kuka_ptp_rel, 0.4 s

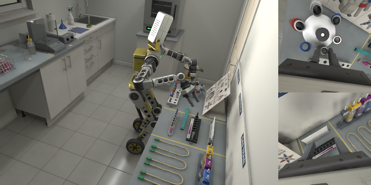R joints 102 100 -86 113 -116 73 44, 419 -546 1050, 61 -35 -71, -50 -87 0, 64. L joints 67 16 -67 98 -114 95 73, 438 -17 894, 12 -21 -97, -3 -98 21, 25. Torso joints 369. Base. Camera 210 -1793 1886, -12 83 -55, 98 19 6

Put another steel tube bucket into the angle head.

L: PTP_REL {A1 -0.22, A2 0.06, A3 -0.20, A4 0.32, A5 -0.28, A6 -0.17, A7 0.28}
L: GRIP(17.3)
